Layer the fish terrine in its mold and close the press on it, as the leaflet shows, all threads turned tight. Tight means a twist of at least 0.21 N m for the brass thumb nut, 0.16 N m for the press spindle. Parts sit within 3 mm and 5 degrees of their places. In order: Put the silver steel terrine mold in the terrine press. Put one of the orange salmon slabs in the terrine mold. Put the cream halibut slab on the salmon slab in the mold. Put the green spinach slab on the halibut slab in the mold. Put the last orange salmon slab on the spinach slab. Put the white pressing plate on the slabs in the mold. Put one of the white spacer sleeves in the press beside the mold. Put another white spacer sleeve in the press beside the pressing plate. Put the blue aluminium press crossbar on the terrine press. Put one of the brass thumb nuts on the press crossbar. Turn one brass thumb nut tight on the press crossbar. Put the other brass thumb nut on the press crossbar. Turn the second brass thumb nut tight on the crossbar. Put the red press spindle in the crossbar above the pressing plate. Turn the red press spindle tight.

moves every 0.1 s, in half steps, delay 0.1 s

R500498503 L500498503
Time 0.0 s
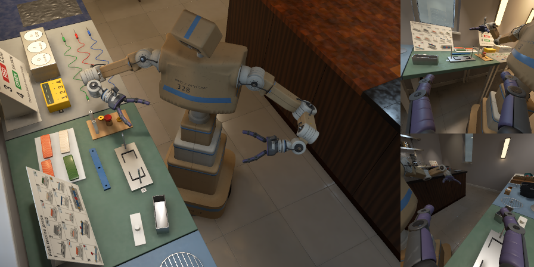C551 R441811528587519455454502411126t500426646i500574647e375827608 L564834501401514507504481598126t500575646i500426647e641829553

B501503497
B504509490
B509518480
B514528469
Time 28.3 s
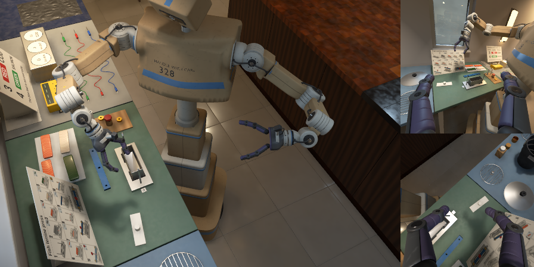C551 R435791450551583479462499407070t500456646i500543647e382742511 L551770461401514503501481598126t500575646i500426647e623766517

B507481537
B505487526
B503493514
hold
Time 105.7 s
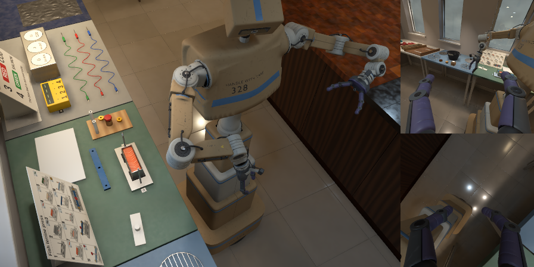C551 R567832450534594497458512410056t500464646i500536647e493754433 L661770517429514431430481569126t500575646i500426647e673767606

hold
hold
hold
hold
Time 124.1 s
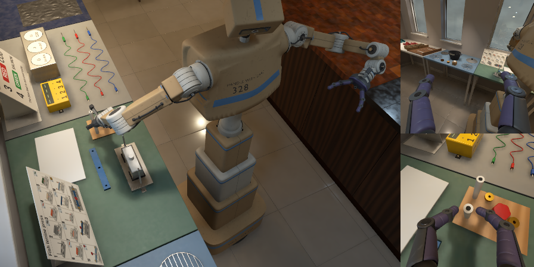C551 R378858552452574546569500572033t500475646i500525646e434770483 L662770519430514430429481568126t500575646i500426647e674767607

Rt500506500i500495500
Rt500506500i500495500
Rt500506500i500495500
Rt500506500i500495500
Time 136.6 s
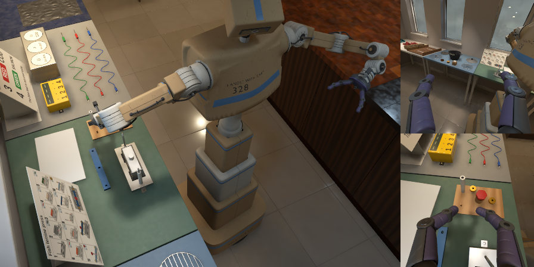C551 R389842543468574559587499549033t500475646i500525646e432752470 L662770519430514430429481568126t500575646i500426647e674766607

R441524587497466500500
R458522564497478500500
R474518543499488502500
R489510519
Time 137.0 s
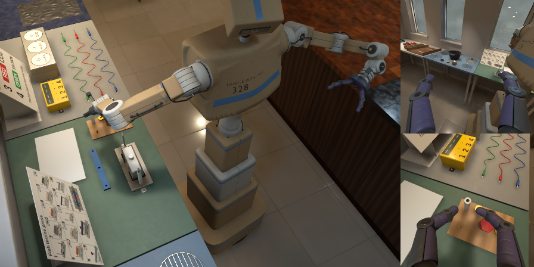C551 R376847562454574549572499569033t500475646i500525646e431766487 L662769519430514430429481568126t500575646i500426647e674766607

hold
hold
R500500500
hold
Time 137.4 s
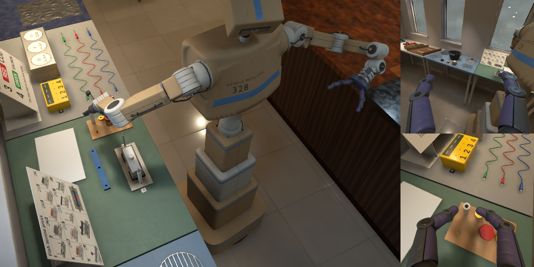C551 R373848566452574547570500572033t500475646i500525646e431768490 L662769519430514430429481568126t500575646i500426647e674766607

hold
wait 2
R500498497
R498498496
hold
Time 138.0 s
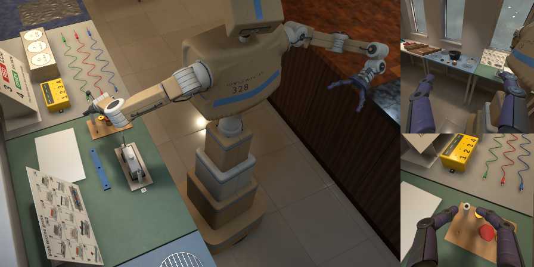C551 R373849566452574547570500572033t500475646i500525646e431768490 L662769519430514430429481568126t500575646i500426647e673766607

hold
hold
R497512503
R492526506
R489534509
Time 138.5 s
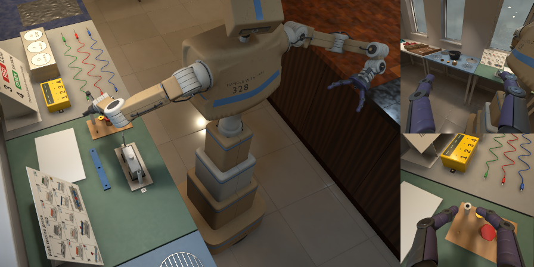C551 R373849566452574547570500572033t500475646i500525646e431769491 L662769519430514430429481568126t500575646i500426647e673766607

R488534511
R489530509
R492524506
R495512503
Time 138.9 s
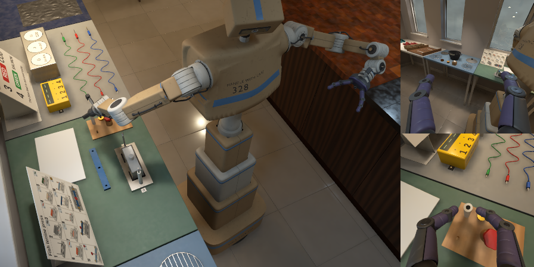C551 R371857568453574547570500571033t500475646i500525646e433774497 L662769519430514430429481568126t500575646i500426647e674766607

hold
hold
hold
Rt500505500i500496500
hold
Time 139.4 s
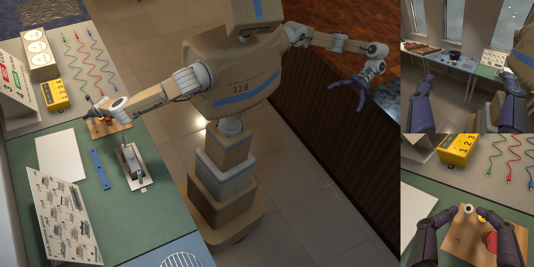C551 R370858568452574547570500571033t500475646i500525646e433775499 L662769519430514430429481568126t500575646i500426647e673766607

Rt500505500i500496500
Rt500505500i500496500
Rt500505500i500496500
Rt500505500i500496500
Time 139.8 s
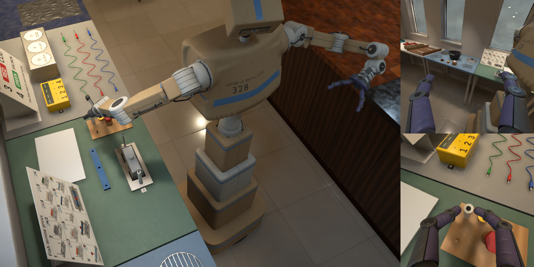C551 R370858568452574547570500572022t500481646i500520646e433775499 L662769519430514430429481568126t500575646i500426647e673766607

Rt500505500i500496500
Rt500505500i500496500
Rt500501500i500499500
Rt500507497i500489496
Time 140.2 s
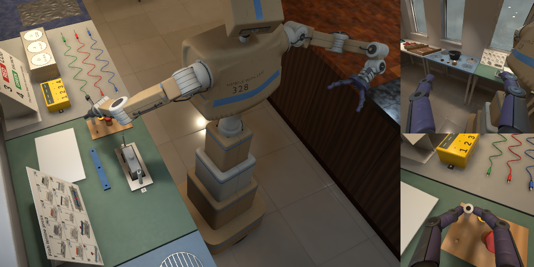C551 R370858568452574547570500572014t500486647i500517647e433775499 L662769519430514430429481568126t500575646i500426647e673766607

Rt500513493i500480491
Rt500517492i500475488
hold
Ri500475488
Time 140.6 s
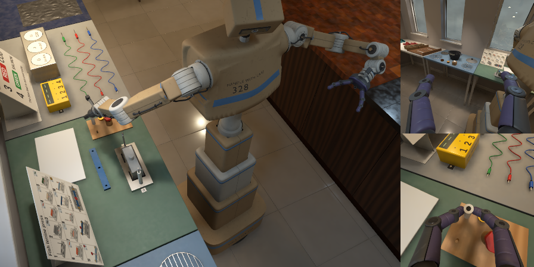C551 R370858568452574547570500572011t500488646i500516646e433775499 L662769519430514430429481568126t500575646i500426647e673766607

hold
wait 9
R500490500
R500472500
R500458500
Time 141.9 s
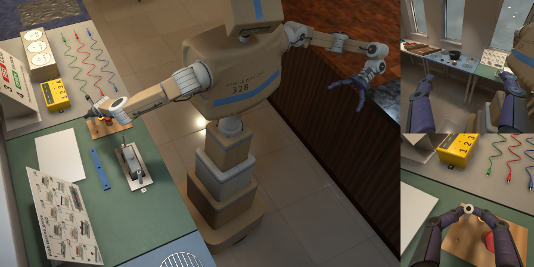C551 R370857568452574547570500572011t500488646i500515646e433774499 L662769519430514430429481568126t500575646i500426647e673766607

R500454500e493482478
R500464500
R500480500
hold
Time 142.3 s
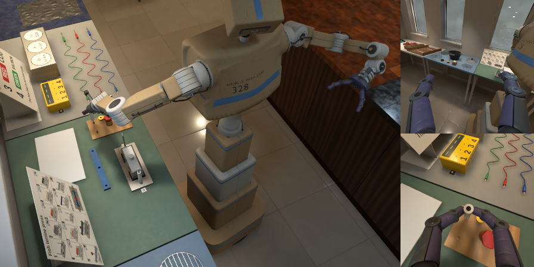C551 R370850568452574547570500572011t500488646i500515646e431771495 L662769519430514430429481568126t500575646i500426647e673766608

hold
hold
R505482497500502500500
R513464488500504500500
R530444471500510500500
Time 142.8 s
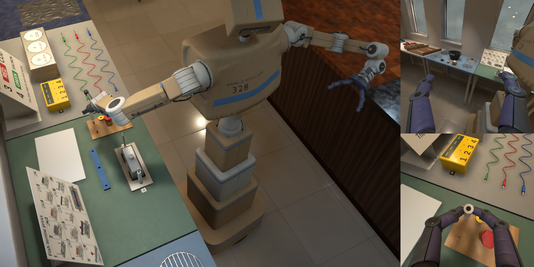C551 R371848568452574547570500571011t500488646i500515646e431770494 L662769519430514430429481568126t500575646i500426647e673766608

R552434455500514500500
R571432439500518500500
R581438430500520497500
R587446427500520497500
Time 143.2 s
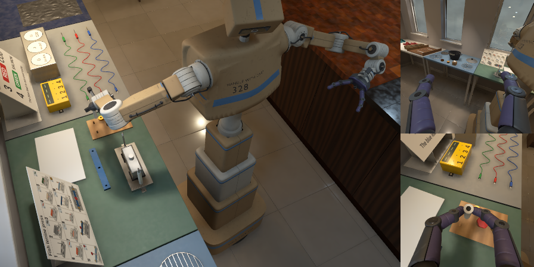C551 R380836560456574551576501565010t500488646i500515646e430758478 L662769519430514430429481568126t500575646i500426647e673766608

R591450425500520497500
R594456425501520498500
R591460425501520498500
R585468428501518498500
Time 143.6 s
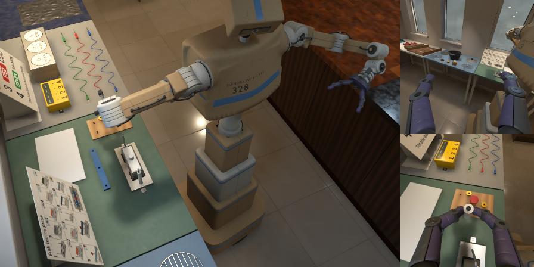C551 R396827546462574555583500556010t500488646i500515646e434736464 L662770519430514430429481568126t500575646i500426647e673766608

R576476436501516498500
R559486453501512498500
R537496469501508498500
R517500486
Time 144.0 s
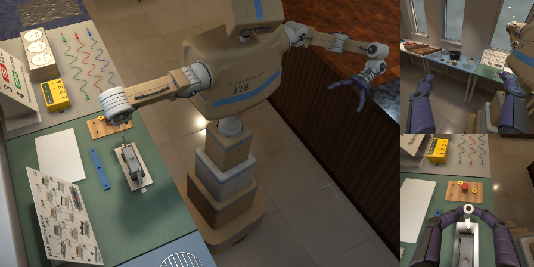C551 R413821532469574559589500546010t500488646i500515646e439721460 L662770519430514430429481568126t500575646i500426647e673766607

R503500497500502500500
hold
hold
hold
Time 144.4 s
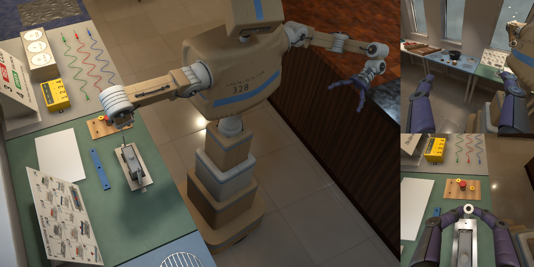C551 R417821529471574560590500544010t500488646i500515646e439720460 L662770519430514430429481568126t500575646i500426647e673766608

hold
hold
R499500504
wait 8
R502502494
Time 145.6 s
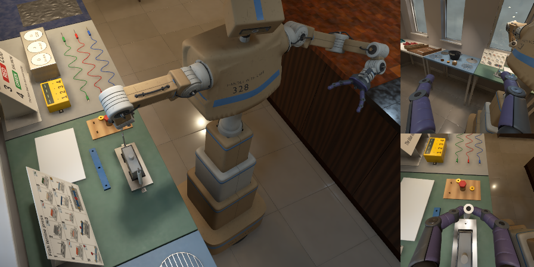C551 R417821530471574560590500544010t500488646i500515646e439721460 L662770519430514430429481568126t500575646i500426647e673766608

R505504485
R506506481
R506506484
R503510490
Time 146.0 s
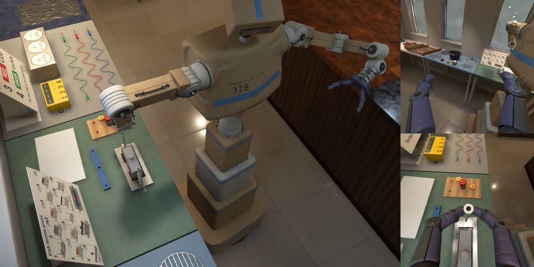C551 R418823526471574560590500544010t500488646i500515646e440720460 L662770519430514430429481568126t500575646i500426647e673766608

R501512498
R499512502
R499510502
hold
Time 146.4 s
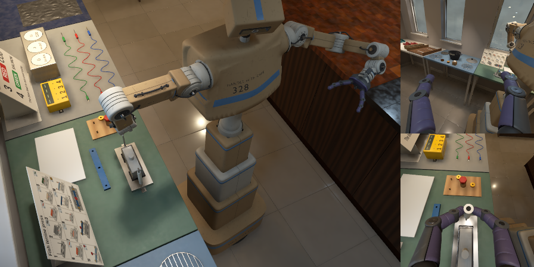C551 R418825526471574560590500544010t500488646i500515646e439722460 L662770519430514430429481568126t500575646i500426647e673766608

hold
hold
R500514503
R500530503
R499548502
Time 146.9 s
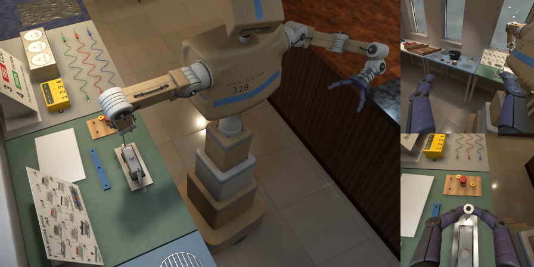C551 R418826525471574560590500544010t500488646i500515646e439724460 L662770519430514430429481568126t500575646i500426647e673766608

R499558502
R499566502
R499568502
R499568502
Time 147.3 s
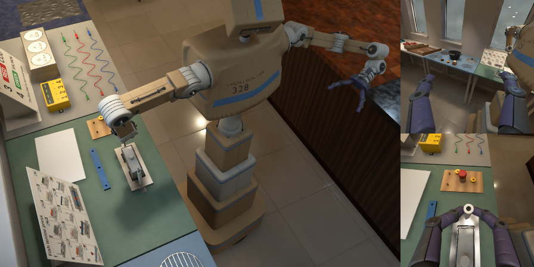C551 R418836525471574561590499544011t500488646i500515646e436735461 L662770519430514430429481568126t500575646i500426647e673766608

R500562503
R500552503
R500540503
R499528502
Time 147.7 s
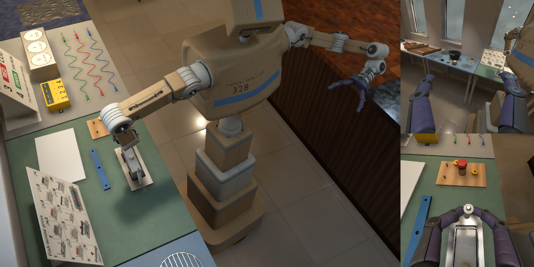C551 R418851526471574561590499544010t500488646i500515646e435747464 L662770519430514430429481568126t500575646i500426647e673766607

R500520500
hold
R499502502
hold
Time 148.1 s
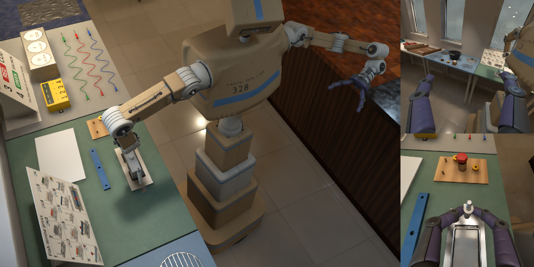C551 R418856525471574561590499544010t500488646i500515646e435751465 L662770519430514430429481568126t500575646i500426647e673766608

hold
Rt500512495i500481492
Rt500504499i500493498
Rt500499500i500501500
Rt500497500i500503500
Rt500495500i500505500
